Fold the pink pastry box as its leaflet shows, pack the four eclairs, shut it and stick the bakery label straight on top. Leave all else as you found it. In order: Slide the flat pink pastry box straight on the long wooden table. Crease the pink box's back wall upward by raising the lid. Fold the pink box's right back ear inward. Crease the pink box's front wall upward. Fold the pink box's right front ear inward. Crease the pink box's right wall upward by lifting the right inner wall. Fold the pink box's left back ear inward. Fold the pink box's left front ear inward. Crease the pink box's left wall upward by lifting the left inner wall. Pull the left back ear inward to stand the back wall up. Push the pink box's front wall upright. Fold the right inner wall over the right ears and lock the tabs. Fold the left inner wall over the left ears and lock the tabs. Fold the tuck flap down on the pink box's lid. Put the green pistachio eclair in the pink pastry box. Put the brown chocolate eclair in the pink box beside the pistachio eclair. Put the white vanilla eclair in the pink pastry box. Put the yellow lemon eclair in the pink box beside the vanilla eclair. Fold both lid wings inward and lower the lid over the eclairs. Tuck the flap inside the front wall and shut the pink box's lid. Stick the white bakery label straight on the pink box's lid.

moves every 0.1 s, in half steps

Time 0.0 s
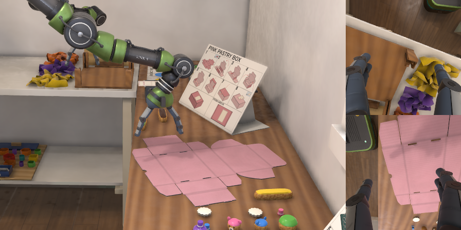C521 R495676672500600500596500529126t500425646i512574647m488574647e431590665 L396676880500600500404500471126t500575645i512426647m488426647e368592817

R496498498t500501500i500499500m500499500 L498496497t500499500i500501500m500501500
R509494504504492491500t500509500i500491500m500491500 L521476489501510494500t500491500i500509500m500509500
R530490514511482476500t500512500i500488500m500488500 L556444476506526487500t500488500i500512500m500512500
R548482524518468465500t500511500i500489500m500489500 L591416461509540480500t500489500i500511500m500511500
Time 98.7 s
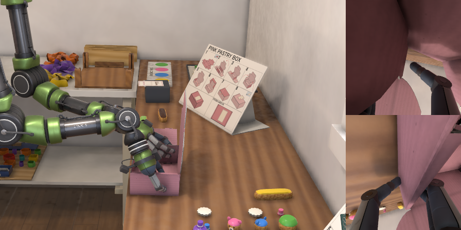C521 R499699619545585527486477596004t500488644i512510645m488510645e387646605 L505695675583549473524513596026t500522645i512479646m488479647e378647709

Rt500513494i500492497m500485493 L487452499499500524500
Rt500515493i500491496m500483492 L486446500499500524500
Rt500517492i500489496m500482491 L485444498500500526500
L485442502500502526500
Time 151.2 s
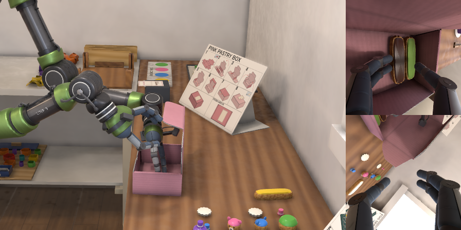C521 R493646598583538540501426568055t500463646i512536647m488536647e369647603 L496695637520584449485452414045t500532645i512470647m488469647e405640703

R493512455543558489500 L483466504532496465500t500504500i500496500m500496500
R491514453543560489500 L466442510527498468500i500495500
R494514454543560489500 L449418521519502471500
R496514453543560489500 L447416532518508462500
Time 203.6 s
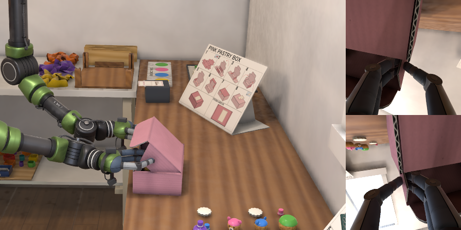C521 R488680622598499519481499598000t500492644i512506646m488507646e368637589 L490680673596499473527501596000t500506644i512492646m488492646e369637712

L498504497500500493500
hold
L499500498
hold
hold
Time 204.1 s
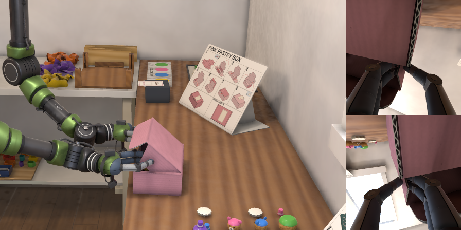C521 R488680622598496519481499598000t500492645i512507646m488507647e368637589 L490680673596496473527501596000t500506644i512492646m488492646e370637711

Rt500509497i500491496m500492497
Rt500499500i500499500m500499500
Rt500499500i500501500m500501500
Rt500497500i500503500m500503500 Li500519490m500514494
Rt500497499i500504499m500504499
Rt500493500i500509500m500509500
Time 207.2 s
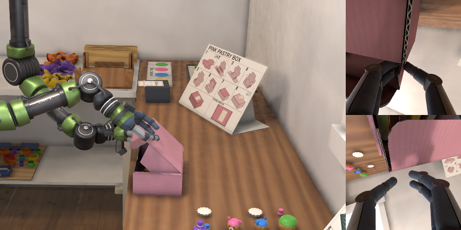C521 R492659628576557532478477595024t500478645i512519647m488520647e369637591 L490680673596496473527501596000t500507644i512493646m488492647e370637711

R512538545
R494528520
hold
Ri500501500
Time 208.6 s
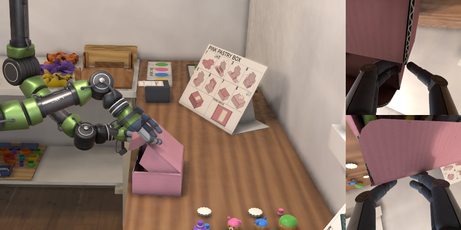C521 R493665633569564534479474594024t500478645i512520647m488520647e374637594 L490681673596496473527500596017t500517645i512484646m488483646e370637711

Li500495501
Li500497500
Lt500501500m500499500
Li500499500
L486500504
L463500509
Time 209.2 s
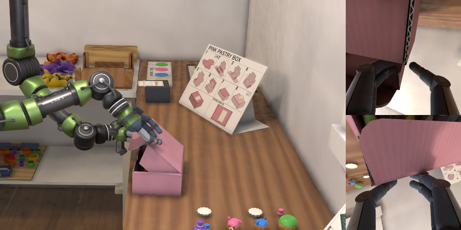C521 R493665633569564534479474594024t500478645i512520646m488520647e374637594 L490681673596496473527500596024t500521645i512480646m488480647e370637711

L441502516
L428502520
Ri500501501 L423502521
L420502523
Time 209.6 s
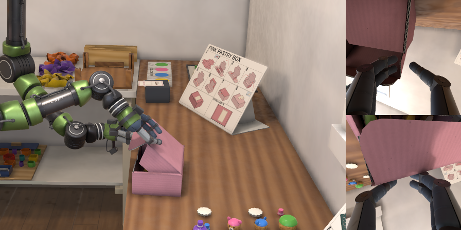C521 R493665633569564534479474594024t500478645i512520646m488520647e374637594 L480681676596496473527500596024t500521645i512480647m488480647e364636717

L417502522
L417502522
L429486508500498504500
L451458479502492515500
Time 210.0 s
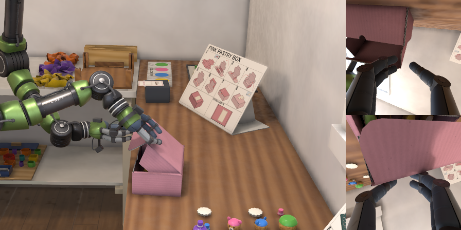C521 R493665633569564534479474594024t500478645i512520647m488520647e374637594 L468681679596497474526500596024t500521645i512480647m488480647e357634725

L469430451503490527500
Ri500501500 L481414434502492537500
L494418428500498540500
L515428426500506540500
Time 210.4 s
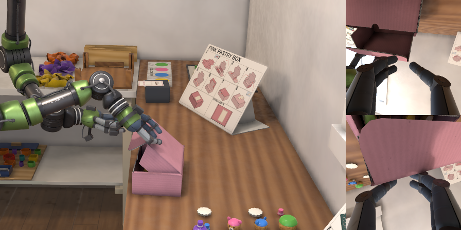C521 R493665633569564534479474594024t500478645i512520647m488520647e374637594 L464670671597513478522503598024t500521645i512480647m488480647e359633732

L541452434499514539500
L565478446499520536500
L567494464499520529500
L546500480499514517500
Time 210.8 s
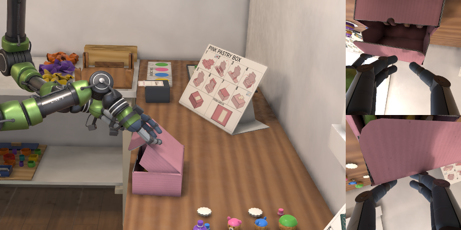C521 R493665633569564534479474594024t500478645i512520647m488520647e374637594 L472665661590533470528509595024t500521645i512480647m488480647e361634725

hold
hold
hold
hold
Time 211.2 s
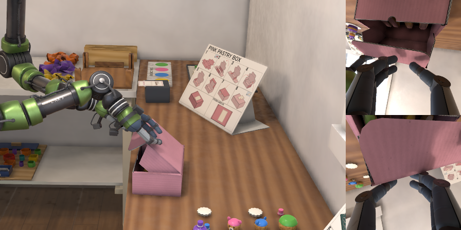C521 R493665633569564534479474594024t500478645i512520647m488520647e374637594 L475665660587536467531510594024t500521645i512480647m488480647e361635723

R498500497 L501504497
R496500493 L503512493
R493502493 L505526492
R490506495 L502538496
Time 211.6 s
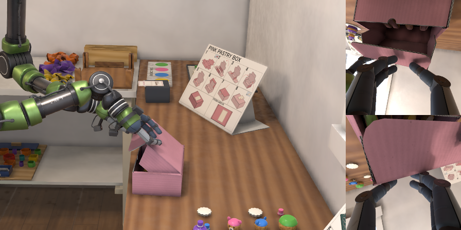C521 R493665633569564534479474594025t500478645i512522647m488520647e374637594 L475668659588536467531510595024t500521645i512480647m488480647e362635723

R487508499i500499500 L505546497
R488508500i500498500 L508548497
R488508500 L513544499
R488510500i500498499 L516538499
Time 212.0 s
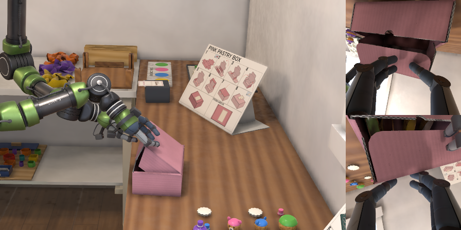C521 R491666633569564533479474594025t500478645i512521647m488520647e373637593 L477675659588535467531510595023t500520645i512480647m488480647e363636721

R481518500i500498499 L507536500t500501501
R474528500 L497534499t500502501
R469536501i500498499 L490534499
R469538501 L487530499
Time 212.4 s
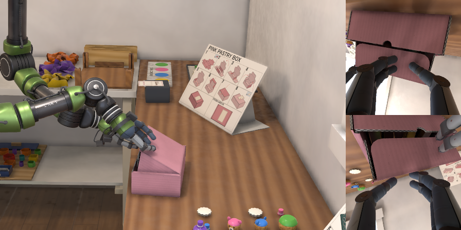C521 R488671633569564534479474594024t500478645i512520646m488520647e370637591 L477681659588536468531510595023t500520645i512480647m488480647e364636720

R477528501 L490520499t500502501
L493510500t500502501
R493506500
Ri500499500 Lt500502500
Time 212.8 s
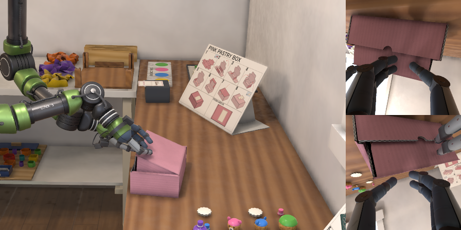C521 R486673633569564534479474594024t500478645i512519646m488520647e368637590 L476683659588536468531510595024t500521646i512480647m488480647e364636720

hold
L500498500
R494504502498504501500
R488508500498510501500
R484516501498514501500 L496498500
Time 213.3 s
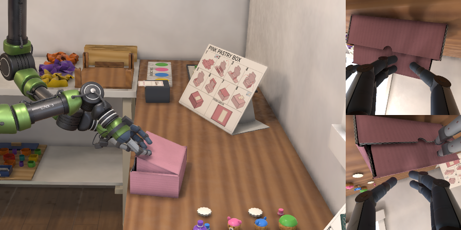C521 R485674633570564531481474595024t500478645i512519646m488520647e368637590 L476683659588536468531510595025t500522645i512480647m488480647e364636720

R484524501i500500501 L485498502
R484530501 L468494509
R484536501 L449488521t500499500
R484538501 L436480534
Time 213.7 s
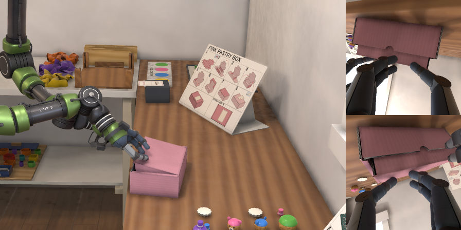C521 R483679633571564529485474595024t500478645i512519647m488520647e368637589 L471682661588536468531510595025t500522646i512480647m488480647e362635723

R487538501i500501500 L429470545
R489534502 L437472543
R491528501 L460480530
R494522502t500501501
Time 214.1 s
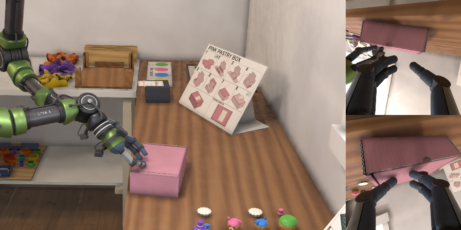C521 R482684633571564528485474596024t500479645i512520647m488520647e367636588 L462678667587536467531510594024t500521646i512480647m488480647e356632732

R497514499 L495496503
R499508498
hold
Rt500499501
R499506503t500498501
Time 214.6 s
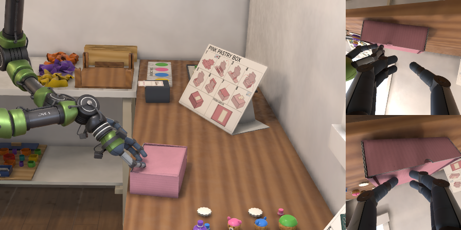C521 R482685633571564528485475596022t500481645i512520647m488520647e367636588 L462678667588536467531510595024t500521646i512480647m488480647e356631733

hold
Rt500497501
R498504501 L498500508499498503500t500503500i500497500m500497500
R497488502 L499502550499482513500
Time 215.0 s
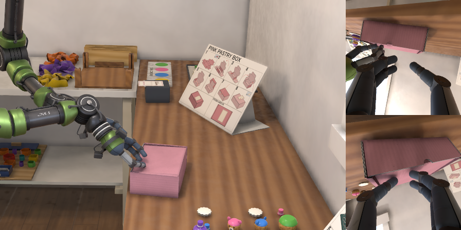C521 R482685633571564528485475596023t500480646i512520647m488520647e367636588 L462678668588536468530511595027t500523646i512479647m488479647e356631733

R492472498t500497501 L498502601497466525500
R488452477 L497502640494452535500t500501500
R483436454t500500499 L493502656489446538500
R480432435t500501499 L491502660484446539500
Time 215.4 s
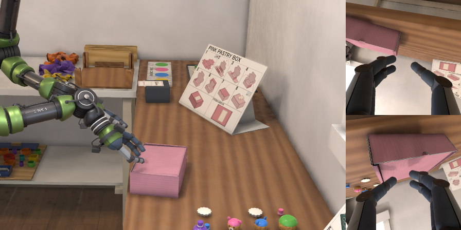C521 R480678629571565529485474595025t500478646i512520647m488520647e364636587 L462679690585551488504518598030t500524646i512477647m488477647e348630731

R481436429 L492504662482446538500
R485454448 L495504662479448535500
R492474469 L497504666476450532500
L498504668473450529500
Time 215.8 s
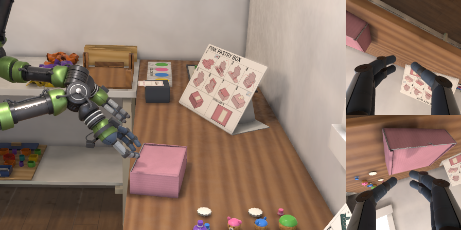C521 R477671621571565529485474595024t500479645i512520647m488520647e357634586 L461680716575566503473527592030t500524646i512477647m488477647e340630717

L496504669470452527500
L496504669467454523500
L496504669465456520500
L496504671465456515500
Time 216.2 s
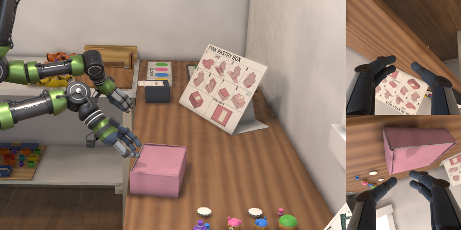C521 R478671621571564529485474595024t500479645i512520647m488520647e357634586 L460681742564576507447538576030t500524646i512477647m488477647e349633700

L496506671463456512500
L494506672462458508500
L494506672462460503500
L493506671463462498500
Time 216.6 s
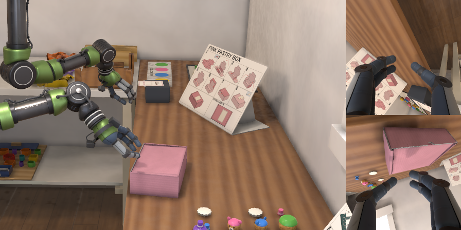C521 R478671621571565529485474595024t500479645i512520647m488520647e357634586 L460683769560580504431549553030t500524646i512477647m488477647e370637702

L493504671462462493500
L490504670464462488500
L489504668466462484500
L489506668470464479500
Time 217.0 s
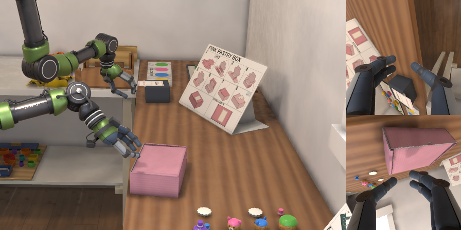C521 R478671621571565529485474595024t500479645i512520647m488520647e357634586 L459684796565576500427563527030t500524646i512477647m488477647e385637718

L490506666473464477500
L490506666476464473500
L490506666479466471500
L489506664483468470500
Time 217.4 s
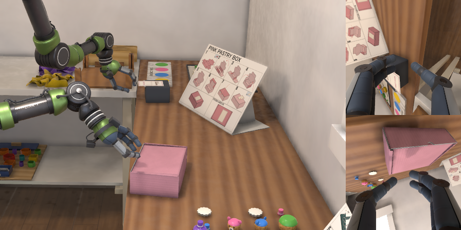C521 R478671621571565529485474595024t500479645i512520647m488520647e357634586 L459685823575566503434575504030t500524646i512477647m488477647e392630739

L488506655487470473500
L490502611493478481500
L492500562
hold
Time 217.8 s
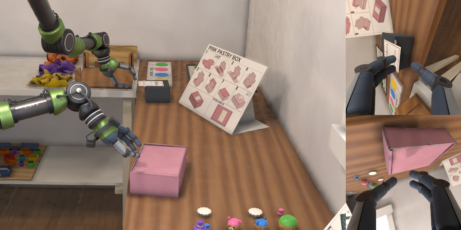C521 R478671622571565528485474595024t500479645i512520647m488520647e357634586 L457686841581558509443582493030t500524646i512477647m488477647e394621757

L498498501502498499500
L498498497
hold
hold
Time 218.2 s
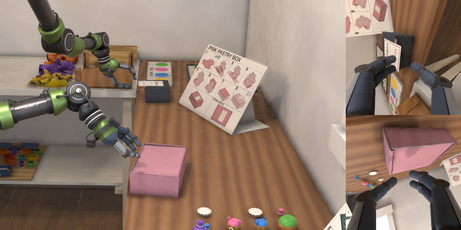C521 R478671621571565528485474595024t500479645i512520647m488520647e357634586 L457686841581557510443582493030t500524646i512477647m488477647e394621757

hold
hold
L500496496
hold
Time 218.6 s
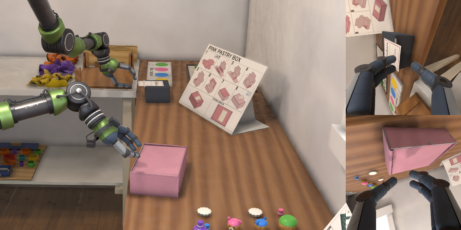C521 R478671621571565528485474595024t500479645i512520647m488520647e357634586 L457686841581557510443582493030t500524646i512477647m488477647e394621757

hold
hold
hold
L513506509500504500500
L529512515500508500500t500499500m500501500
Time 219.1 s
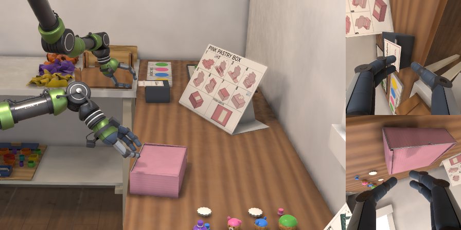C521 R478671621571565528485474595024t500479645i512520647m488520647e357634586 L458686841581557510443582493030t500524646i512477647m488477647e394621757

L541514516i500501500
L544510510t500495500i500504500m500504500
L541506505t500497499i500502499m500502499
L534502502t500494498i500505499m500505499
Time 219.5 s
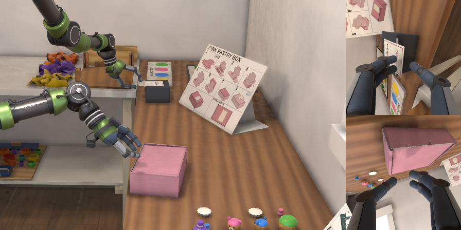C521 R478671621571565528485474595024t500479645i512520647m488520647e357634586 L465688844582557507443582495025t500521646i512479646m488480647e399615764

L523500499t500499500i500501500m500501500
Lt500497500i500502500m500502500
Lt500500501i500501501m500500501
Lt500499500i500501500m500502500
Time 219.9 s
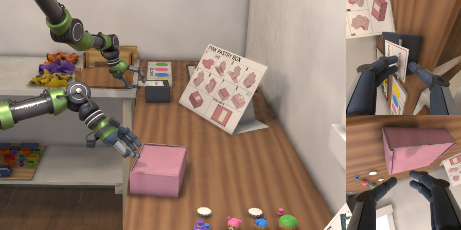C521 R478671621571565528485474595024t500479645i512520647m488520647e357634586 L468689844581558507443582495020t500518645i512481647m488482647e401613766

Lt500498500i500502500m500502500
Lt500496500i500505500m500505500
hold
Lt500496500i500504500m500505500
Lt500496500i500505500m500505500
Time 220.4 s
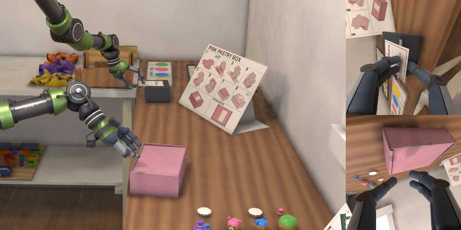C521 R478671621571565528485474595024t500479645i512520647m488520647e357634586 L468689844581558507443582495011t500514645i512486646m488486647e401613766

Lt500496500i500505500m500505500
Lt500496500i500505500m500505500
Lt500496500i500505500m500505500
Lt500496500i500501500m500500499
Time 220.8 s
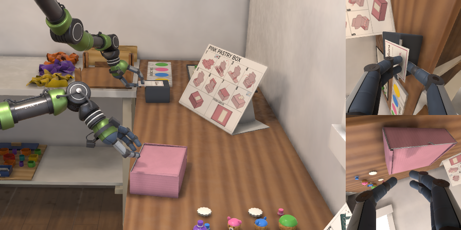C521 R478671621571565528485474595024t500479645i512520647m488520647e357634586 L468688844581558507443582495004t500511646i512490647m488490647e401613766

Lt500498499i500502499m500503499
Lt500495497i500505497m500506497
Li500506497
Lt500495498i500506498m500507498
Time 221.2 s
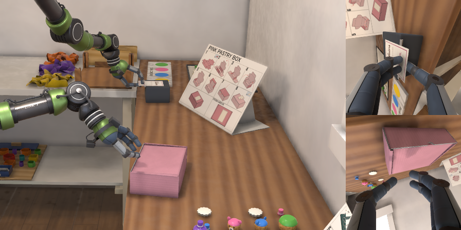C521 R478671621571565528485474595024t500479645i512520647m488520647e357634586 L468688844582557507443582495002t500509645i512490646m488490647e401613766

hold
hold
R527502497508498516500t500505500i500494499m500495500 L498492497
R556504498516496532500 L499484498
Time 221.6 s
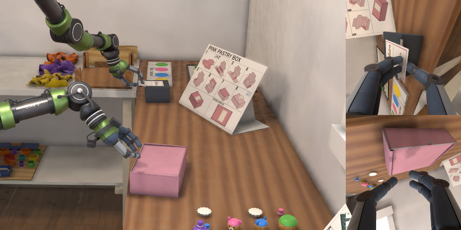C521 R479671621568567530486472595020t500480645i512518647m488518647e358634587 L468688844582557507443582495001t500509645i512491646m488491647e401613766

R582504498520494546500i500494500m500495500 L499472498
R590504499522492550500t500505500i500495500m500495500 L499460498499500498500t500496498i500505498
R592504498522490553500t500505500i500495500m500495500 L496440498500500493500t500496498
R590504497522490553500t500505500i500495500m500495500 L493420497501500487500
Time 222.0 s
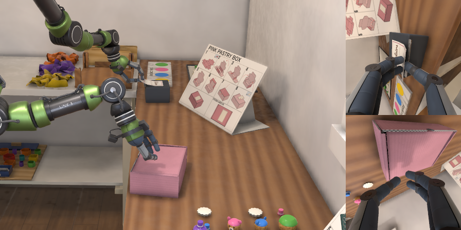C521 R493673622547578541492458590008t500486645i512512647m488513647e379638596 L468682844582556507444583495000t500507644i512493646m488493646e400615764

R590504497520490549500t500505500i500495500m500495500 L483400496502500485500
R589504498516492544500t500505500i500495500m500495500 L480392487500500486500
R565502498t500505500i500495500m500495500 L488416448501502490500
R538500497505498516500t500505500i500495500m500495500 L502452399500504493500
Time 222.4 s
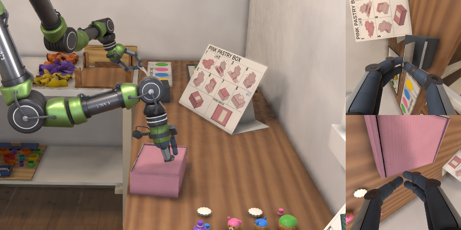C521 R506674622527583550498449586000t500492645i512507647m488507647e404634599 L466667841586551508450586495000t500507644i512493646m488493646e396620758

R512498497t500503499i500497499m500497499 L513484361t500497499
Rt500509496i500492497m500492497 L516494343501506497500
Rt500516491i500487493m500487493 L517498337501506497500
Rt500519489i500484492m500484492 L520498338501506497500
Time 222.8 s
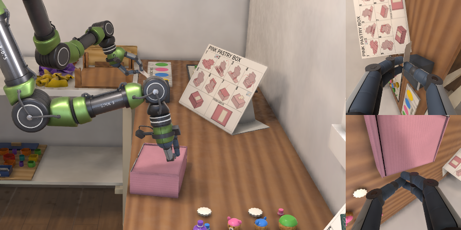C521 R507674622526583550499448586000t500497643i512503645m488503645e407633599 L469666816587550506450587497000t500507644i512493646m488493646e392631739

Rt500512494i500490495m500490495 L521500339500506496500
Rt500505498i500495498m500495498 L521500339500506496500
Rt500498501i500501501m500501501 L519500341498506497500
L518500339499506498500
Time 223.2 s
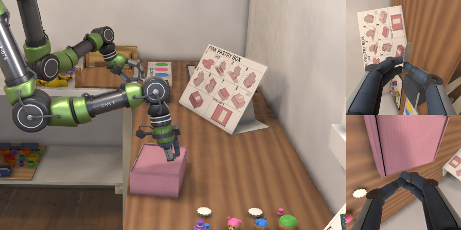C521 R507674622526583550499449586000t500496644i512503646m488503646e407633600 L473666791587549503451587498000t500507644i512493646m488493646e386636721

L518500339499506498500
L518500339501506497500
L519500341501506497500
Ri500499499 L517500342501506497500
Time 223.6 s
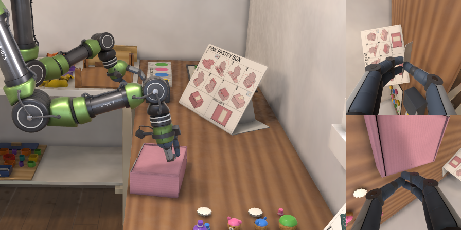C521 R507674622526583550499449586000t500495644i512504646m488504646e407633600 L476666766588548501452588500000t500507644i512493646m488493646e376638706

L517500342500506496500
L517500342498506497500
L517500342498506497500
L519500341499508498500
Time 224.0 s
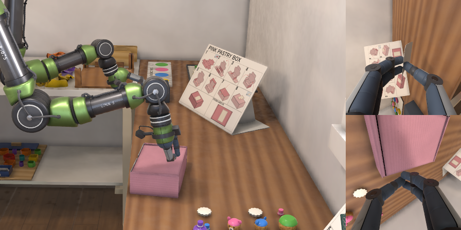C521 R507674621526583550499449586000t500495644i512504646m488504646e407633600 L479667740588547499453588501000t500507644i512493646m488493646e365637700

L517500342
L519498341501506497500
L517500342500506496500
L519500341500508496500
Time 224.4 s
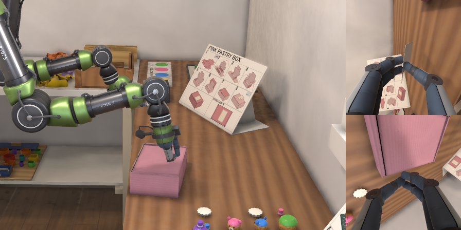C521 R507674621526583550499449586000t500495644i512504646m488504646e407633600 L482667715589546497454589502000t500507644i512493646m488493646e357635703

L517500342
L519500341499506498500
L519500341499506498500
L519502341499508498500
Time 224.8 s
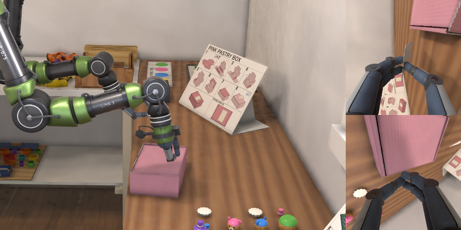C521 R507674622526583550499449586000t500495644i512504646m488504646e408633600 L486667690589545494455589504000t500507644i512493646m488493646e359636710

L519500341
L518500339499506498500m500505498
Rt500501500i500498500m500499500 L518500339499506498500
L516500340499506498500
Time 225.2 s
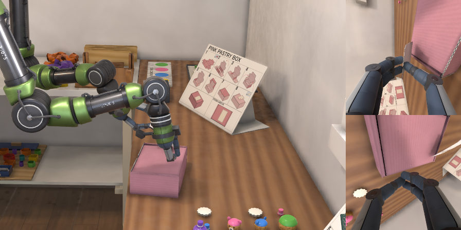C521 R507674621526583550499449586000t500495644i512503646m488504646e407633600 L489667664589544492456590505000t500507644i512493646m488494646e370637710

Rm500499499 L517500342499506498500
L516500350499506498500
L511498391
Rt500502500 L505498437
